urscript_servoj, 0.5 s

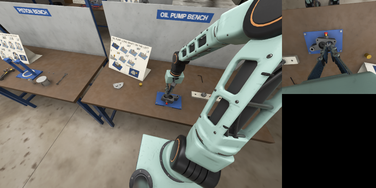R joints 14 24 24 119 -14 40 9, 441 46 112, 0 0 -100, -18 98 0, 11. Torso joints 396. Base. Camera -9 151 671, 56 13 -82, 22 -98 0
servoj([0.2375, 0.4125, 0.4105, 2.0728, -0.2530, 0.7063, 0.1509])
rq_move(235)
set_torso([0.396])
set_base([0.000, 0.000, 0.0000])

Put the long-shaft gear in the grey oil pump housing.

servoj([0.2240, 0.4403, 0.3979, 2.0785, -0.2710, 0.6741, 0.1648])
rq_move(255)
set_base([0.000, 0.000, -0.0001])
